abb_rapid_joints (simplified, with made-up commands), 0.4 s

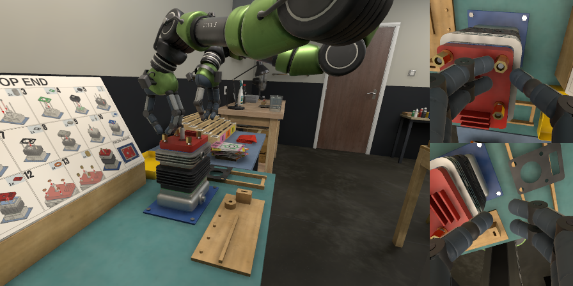R joints 4 10 94 40 -96 103, 537 -185 243, 0 0 -100, -18 -98 0, 16, tips 0 -17 146, 12 16 147, -12 16 147. L joints -29 22 75 -20 -70 -148, 581 -19 225, -12 5 -99, 99 3 -12, 16, tips 0 17 146, 12 -16 146, -12 -16 147. Torso joints 844. Base. Camera 252 468 354, 35 -90 -27, -93 -37 4
T_ROB_R: MoveAbsJ [4.2,9.5,94.2,39.9,-96.3,103.5], v10, fine, tool0;
T_ROB_R: g_MoveTo 15.8;
T_ROB_R: Set_thumb [0.0,-17.3,145.8];
T_ROB_R: Set_index [11.5,15.6,146.7];
T_ROB_R: Set_middle [-11.5,15.6,146.7];
T_ROB_L: MoveAbsJ [-29.0,22.0,74.9,-19.8,-69.7,-147.8], v10, fine, tool0;
T_ROB_L: g_MoveTo 15.7;
T_ROB_L: Set_thumb [0.0,17.1,145.5];
T_ROB_L: Set_index [11.5,-15.7,146.3];
T_ROB_L: Set_middle [-11.5,-15.8,146.7];
Set_torso [844.1];
Set_base [0.0,0.0,0.0];

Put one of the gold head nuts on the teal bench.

T_ROB_R: g_MoveTo 16.2;
T_ROB_R: Set_thumb [0.0,-17.6,145.8];
T_ROB_R: Set_index [11.5,15.4,146.4];
T_ROB_R: Set_middle [-11.5,15.4,146.4];
T_ROB_L: MoveAbsJ [-28.8,21.8,73.4,-19.1,-67.4,-148.8], v30, fine, tool0;
T_ROB_L: g_MoveTo 5.9;
T_ROB_L: Set_thumb [0.0,11.7,145.5];
T_ROB_L: Set_index [11.5,-11.7,146.3];
T_ROB_L: Set_middle [-11.5,-11.3,146.7];
Set_base [0.0,-0.1,0.0];
